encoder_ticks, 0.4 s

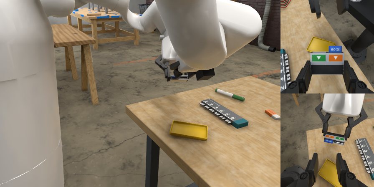R joints 34 5 -9 118 68 39 -96, 556 3 213, 23 75 -62, 96 -29 0, 36. L joints 1 42 7 68 40 93 -119, 615 101 161, -38 -66 -65, -86 51 0, 59. Camera 86 -467 435, 50 76 -42, 84 -54 1
2436,2108,1946,3385,2825,2497,951,36,2059,2526,2132,2819,2499,3107,695,59

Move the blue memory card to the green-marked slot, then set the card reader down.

2459,2127,1976,3400,2979,2377,887,36,2052,2487,2141,2895,2553,3054,709,49
